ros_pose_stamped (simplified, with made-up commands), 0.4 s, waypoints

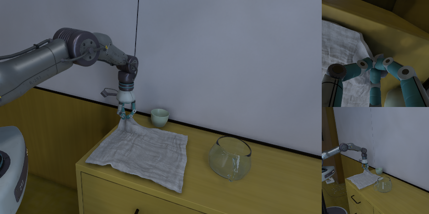R 477 273 801, 1 1 -100, 83 55 2, 3, tips 0 -9 120, 5 3 122, -8 5 120. Camera 229 -391 1180, 49 77 -41, 87 -48 13
pose: {position: {x: 0.4767, y: 0.2728, z: 0.8007}, orientation: {x: 0.473, y: 0.881, z: 0.007, w: 0.005}}
gripper: {position: 0.0029}
thumb: {thumb_x: 0.0000, thumb_y: -0.0094, thumb_z: 0.1204}
index: {index_x: 0.0048, index_y: 0.0028, index_z: 0.1217}
middle: {middle_x: -0.0083, middle_y: 0.0048, middle_z: 0.1203}

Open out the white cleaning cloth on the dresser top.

pose: {position: {x: 0.4220, y: 0.2199, z: 0.8411}, orientation: {x: 0.473, y: 0.881, z: 0.005, w: 0.004}}
gripper: {position: 0.0384}
thumb: {thumb_x: 0.0000, thumb_y: 0.0180, thumb_z: 0.0981}
index: {index_x: -0.0284, index_y: -0.0168, index_z: 0.0804}
middle: {middle_x: 0.0237, middle_y: -0.0132, middle_z: 0.0863}
